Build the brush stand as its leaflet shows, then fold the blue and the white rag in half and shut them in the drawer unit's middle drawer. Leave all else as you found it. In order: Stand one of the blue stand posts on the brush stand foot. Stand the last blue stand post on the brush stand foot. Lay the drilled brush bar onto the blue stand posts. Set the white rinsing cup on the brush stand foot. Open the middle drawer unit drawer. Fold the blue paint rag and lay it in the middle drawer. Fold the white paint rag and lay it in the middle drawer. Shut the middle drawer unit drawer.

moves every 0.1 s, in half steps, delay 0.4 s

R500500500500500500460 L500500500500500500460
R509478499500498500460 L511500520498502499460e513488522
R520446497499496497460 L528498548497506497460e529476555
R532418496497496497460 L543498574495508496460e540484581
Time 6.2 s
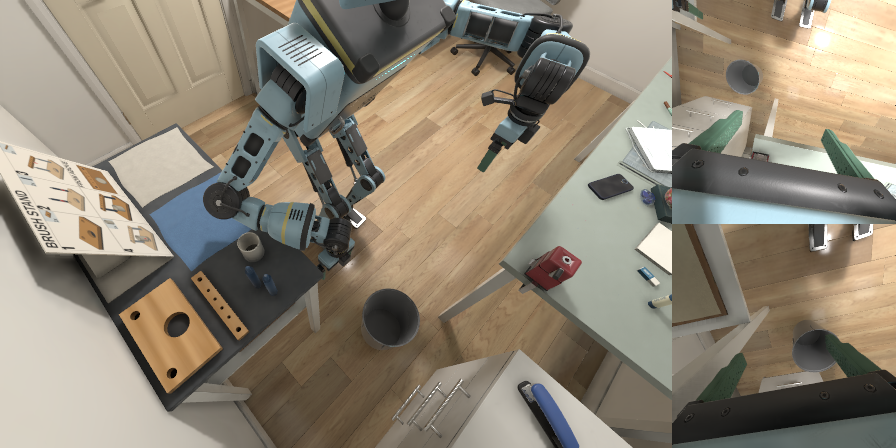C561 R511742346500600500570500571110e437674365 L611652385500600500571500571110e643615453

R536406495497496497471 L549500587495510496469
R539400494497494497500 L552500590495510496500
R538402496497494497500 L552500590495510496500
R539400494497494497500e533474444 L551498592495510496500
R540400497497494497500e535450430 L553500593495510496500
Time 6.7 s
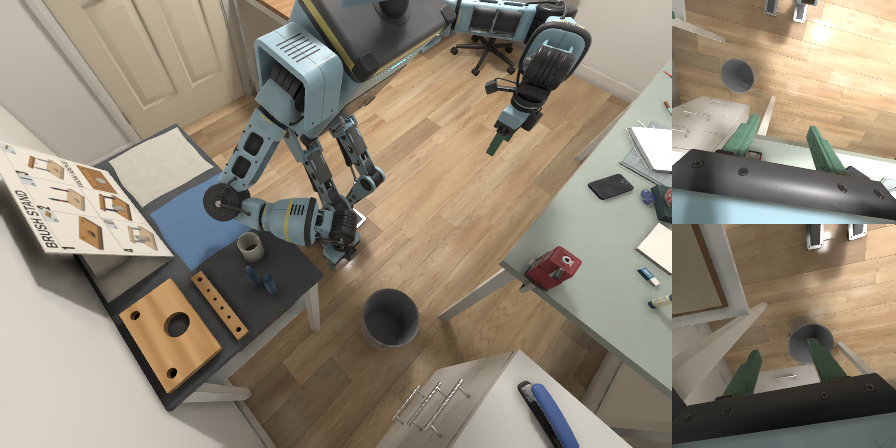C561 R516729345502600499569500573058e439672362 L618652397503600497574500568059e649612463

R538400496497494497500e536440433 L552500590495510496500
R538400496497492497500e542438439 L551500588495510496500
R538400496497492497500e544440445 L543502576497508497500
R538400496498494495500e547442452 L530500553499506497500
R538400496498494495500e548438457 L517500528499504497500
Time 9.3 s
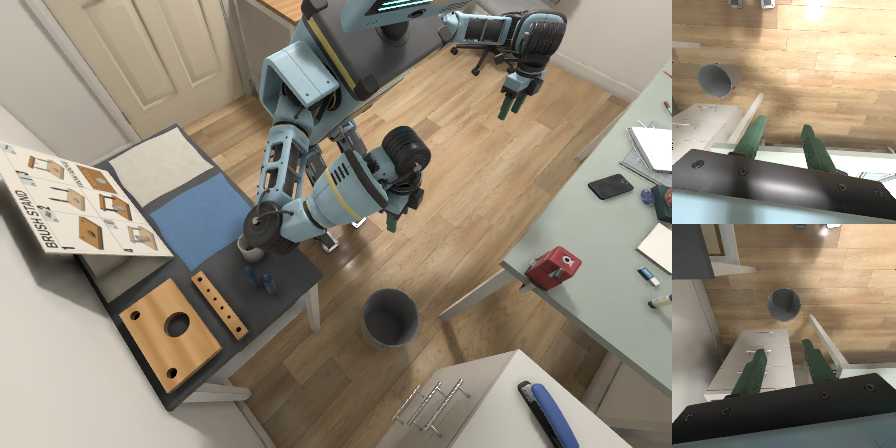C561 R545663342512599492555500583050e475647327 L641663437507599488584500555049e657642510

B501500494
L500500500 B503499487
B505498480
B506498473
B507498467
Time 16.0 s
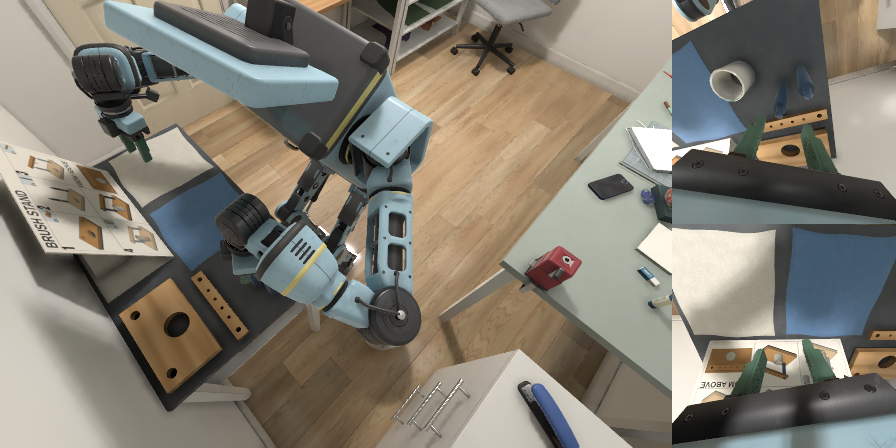C561 R379663390492599487584500446050e363648459 L455675315479598495521500402049e531644281

hold
L497520500
L494538502
L492546503
L492548503
L497548502
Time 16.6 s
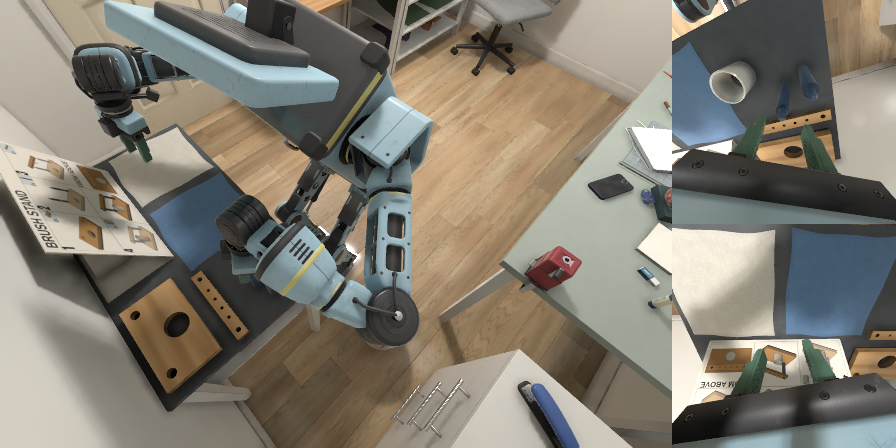C561 R379663390492599487584500446050e363648459 L454676315479598495520500402049e530645281

L501544502
L500536500
L500528500
L500514500
L500504500
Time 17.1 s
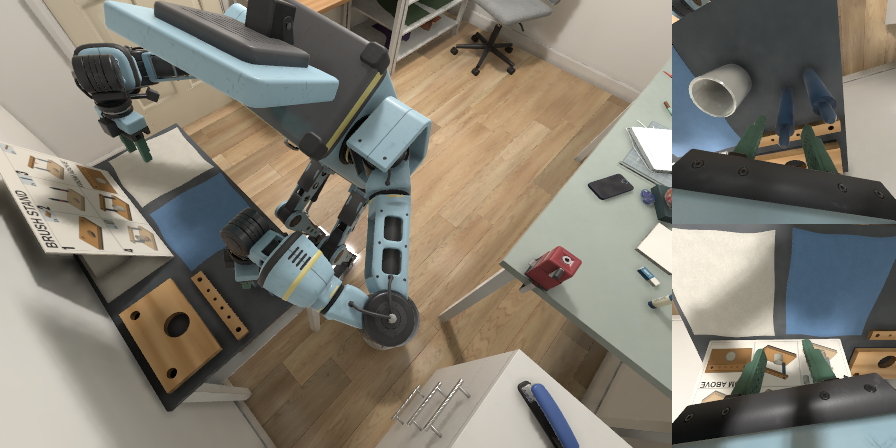C561 R379663390492599487584500446050e363648459 L453689316479598495520500402049e530651282

hold
L500500500500500500460
L500500500500500500460
L500500500500500500460
L500500500500500500467
hold
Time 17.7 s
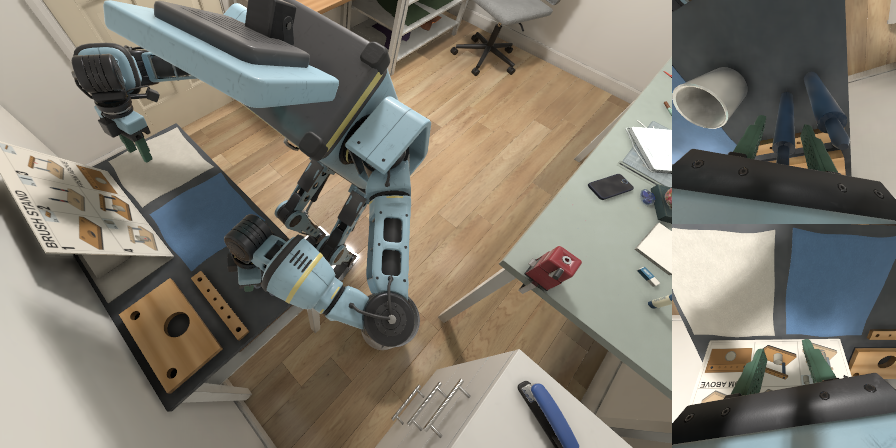C561 R379663390492599487584500446050e363648459 L453694316479598495520500402049e532654283

hold
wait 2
L499464498
L492432496
L462436488500496500500
L428458478502494499500
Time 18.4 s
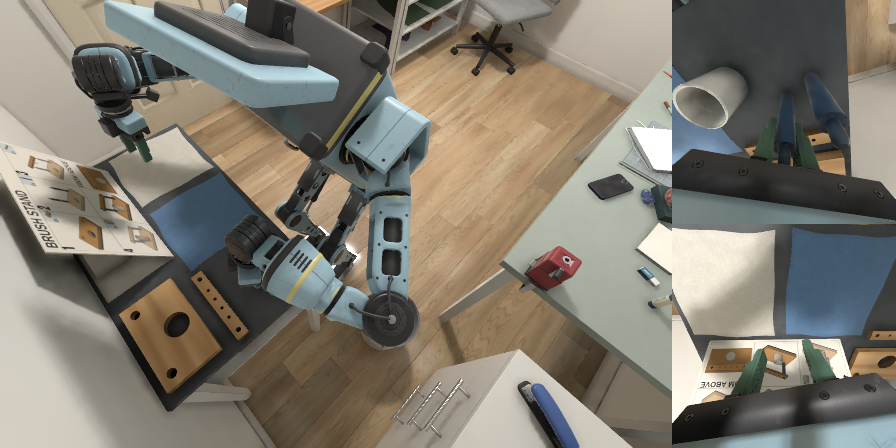C561 R379663390492599487584500446050e363648459 L453694316479598495520500402021e532654283

L406480471500492500500
L399494468498492501500
L399502468498492501500
L398502467498492501500
L395502466500492503500
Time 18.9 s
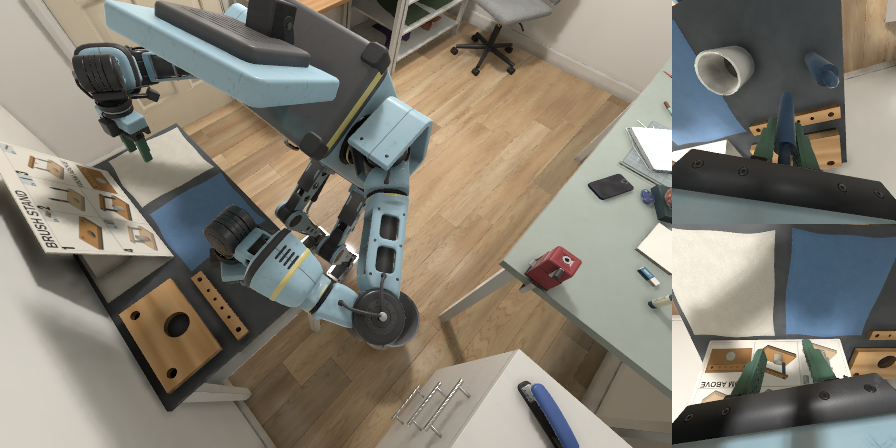C561 R380663390492599487584500446050e363648459 L445682313479598495522500403021e523649283

L395502466500492503500
L397502465498492501500
L398502467498492501500
L408502470498492501500
L417502473498492501500
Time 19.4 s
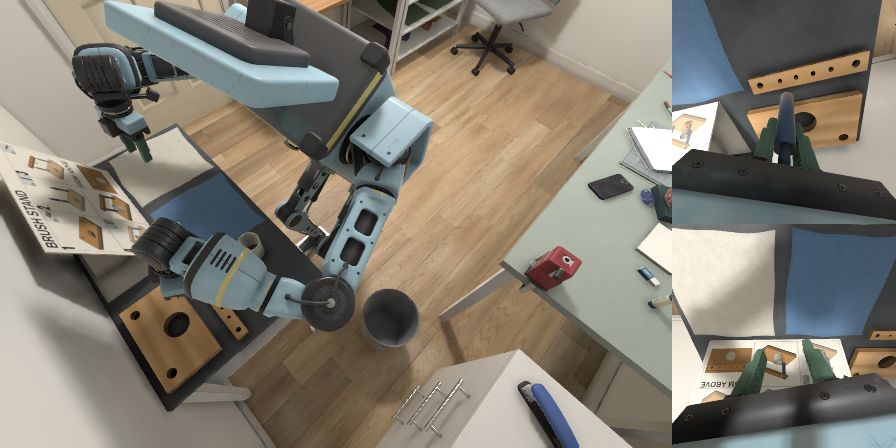C561 R379663390492599487584500446050e363648459 L417681304480598494530500405021e501646289

L427502476497494502500
L439502480497496502500
L460500484498496501500
L483500493
hold
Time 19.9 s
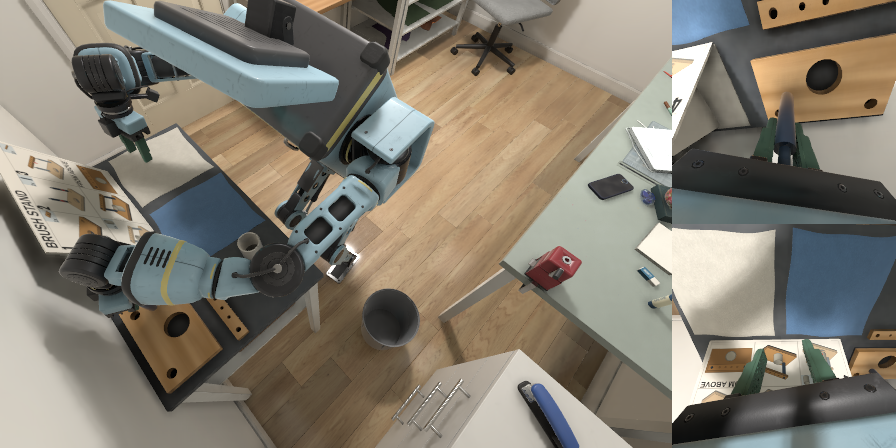C561 R379663390492599488584500446050e363648459 L391681296481598493537501407021e478640303

hold
hold
hold
hold
hold
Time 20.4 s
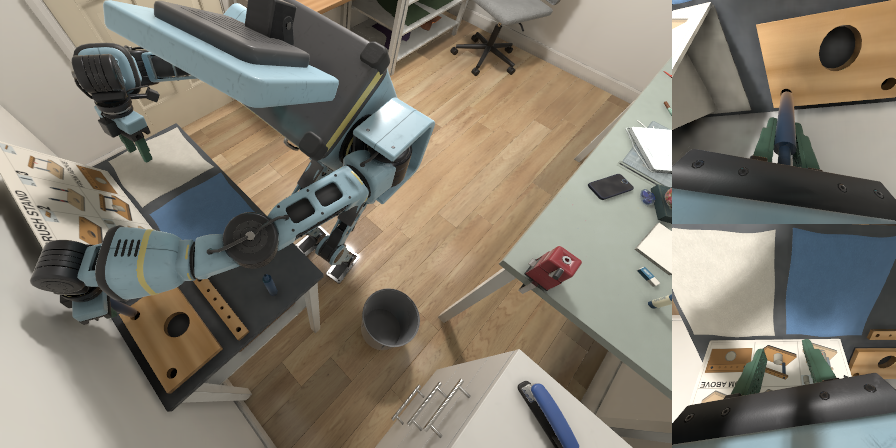C561 R379663390492599487584500446050e363648459 L382681293480598491539500408021e468636314

L494512499
L492524499
L493526500
L496522498
L499522498
L500526500
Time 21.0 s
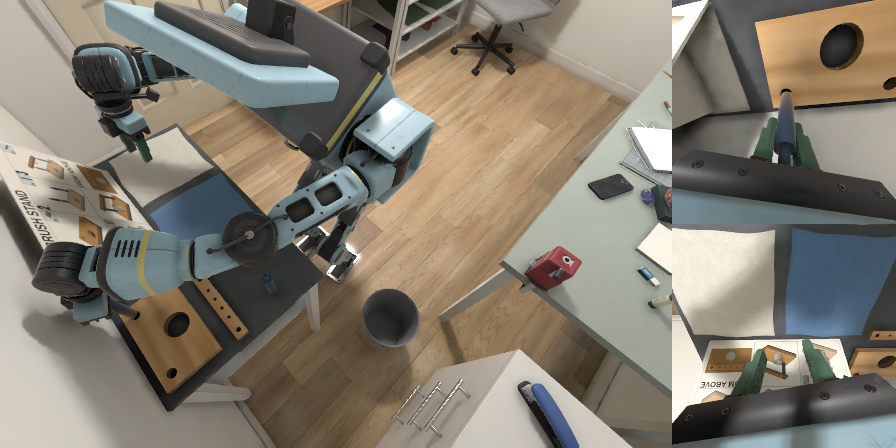C561 R380663390492599487584500446050e363648459 L382683293480598492539500408021e468636315

L498526501
L500524500
L500514500
hold
hold
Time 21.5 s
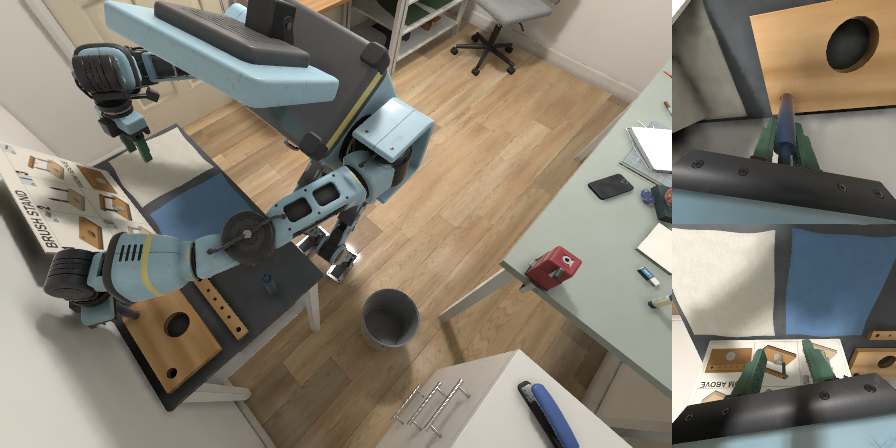C561 R379663390492599487584500446050e363648459 L381690293480598492539500408021e466639317

L500502500500500500529
L500498500
L500496500
L500488500
L500460500
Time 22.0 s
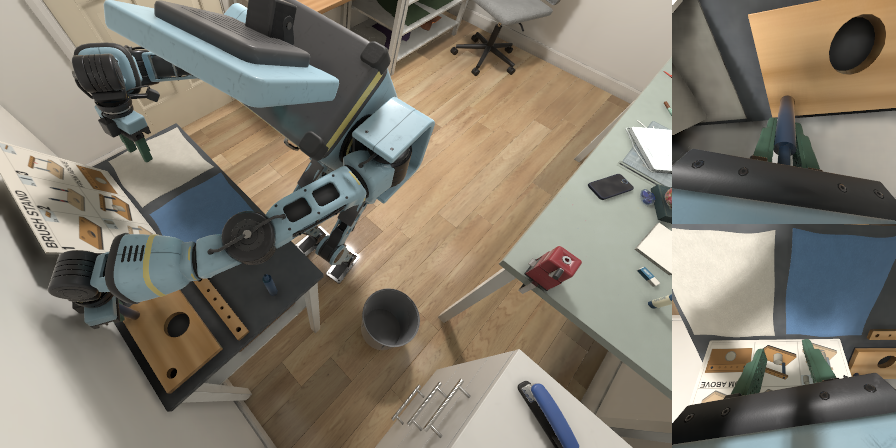C561 R380663390492599487584500446050e363648459 L381692293480598491539500408021e466640317

L502428499
L511410502
L525412504500498500500
L542442507500494500500
L556478510500492500500
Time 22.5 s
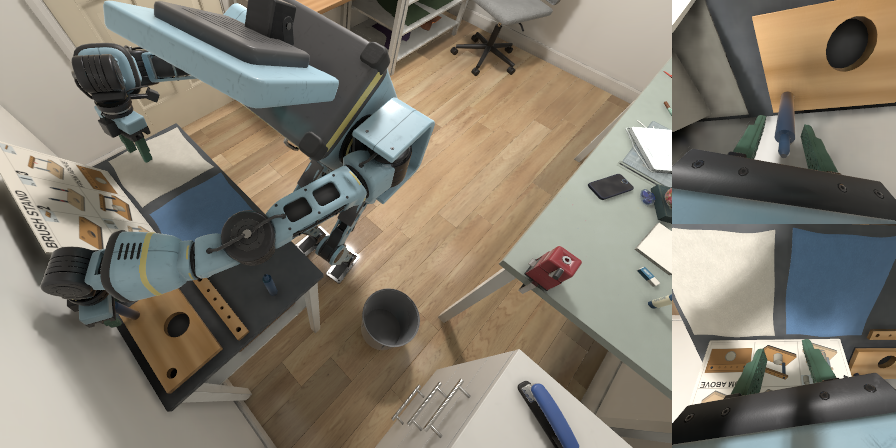C561 R379663390492599487584500446050e363648459 L381686293480598491539500408050e466638317

L564496511502490499500
L575500513502490499500e569528441
L590500517500488500500e576532441
L602500519500486500500
L607500520502486499500
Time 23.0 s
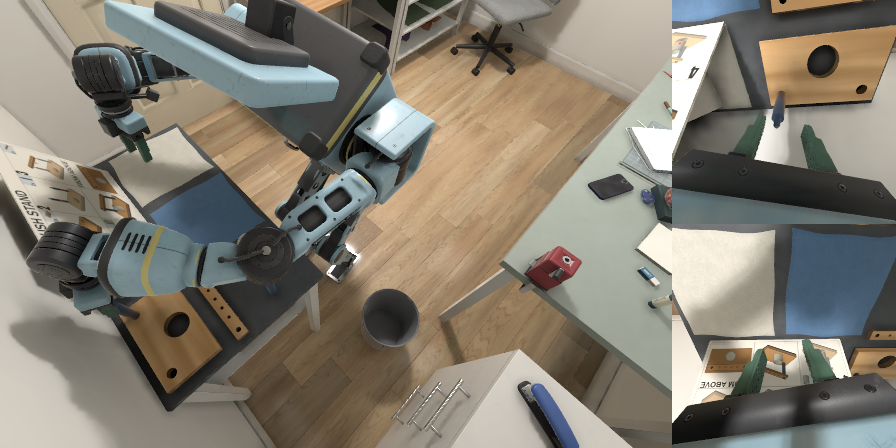C561 R379663390492599487584500446050e363648460 L391670295480597489543499410050e476632305

L608502521502486499500
L607502520500486500500e588504462
L610502520500486500500e589490466
L610500520502484499500e586488473
L608500521502484499500e591480477
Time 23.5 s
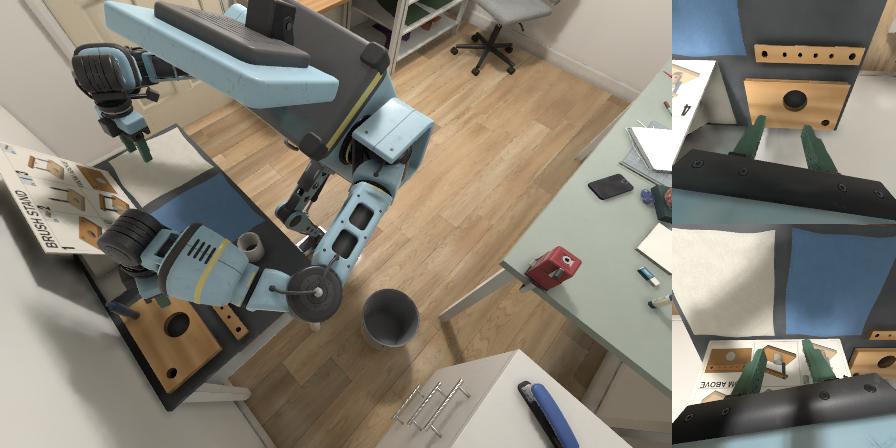C561 R380663390492599487584500446050e363648459 L417670299480597487554499416050e496639290

L608500521502486499500e589478484
L607502520502486499500
L605504521502486499500
L583510517502488499500
L545526508
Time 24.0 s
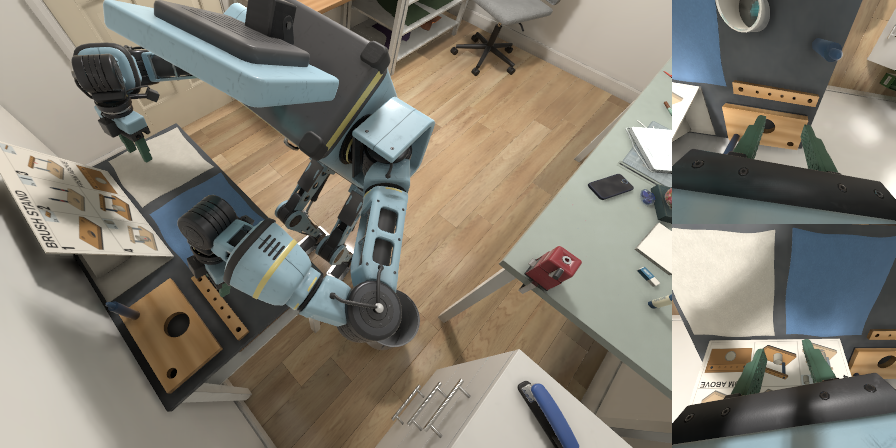C561 R379663390492599487584500446050e363648460 L446669305481597483565500424050e521637281

L514528502
L503516500
hold
hold
hold
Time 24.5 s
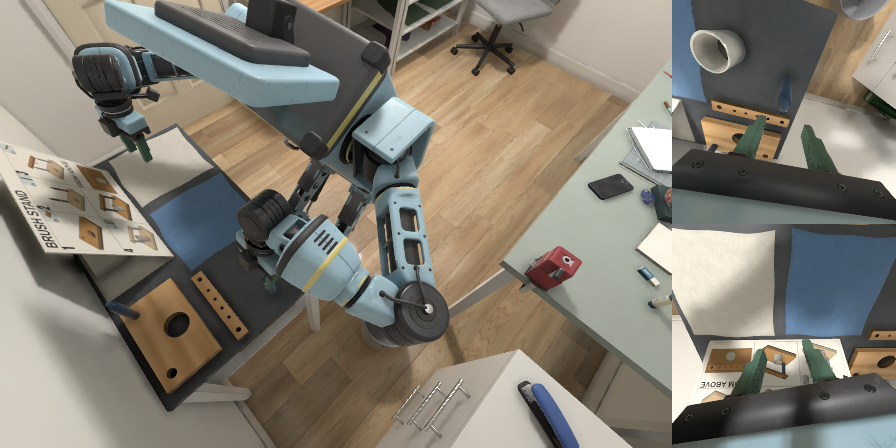C561 R380663390492599487584500446050e363648460 L466673309482597482572500430050e540637280

hold
L497520502
L496540505
L498548504
L498548504
L498546501
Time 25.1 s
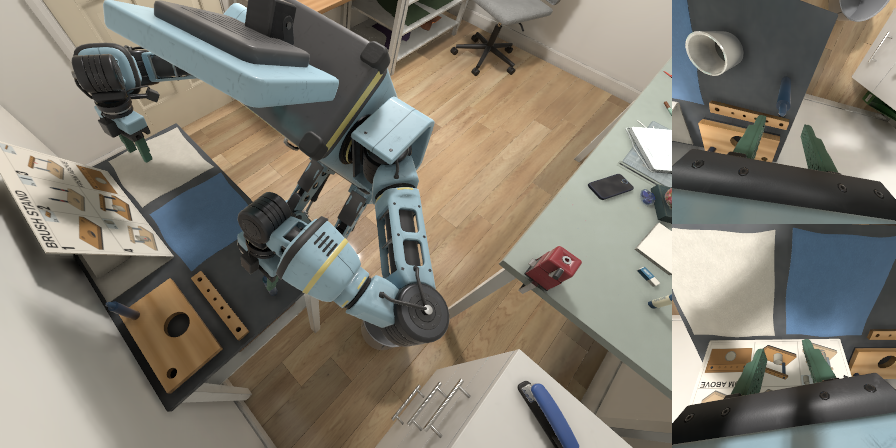C561 R379663390492599487584500446050e363648460 L466674309483597482572500430050e541638280

L500544500
L500538500
L500530500
L500516500
hold
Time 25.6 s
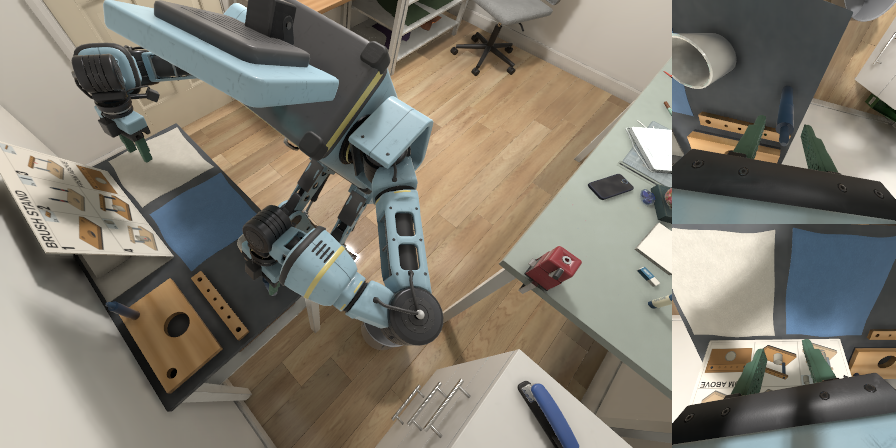C561 R379663390492599487584500446050e363648460 L466687310483597482572500430050e541644281

hold
L500500500500500500460
L500500500500500500460
L500500500500500500460
L500500500500500500472
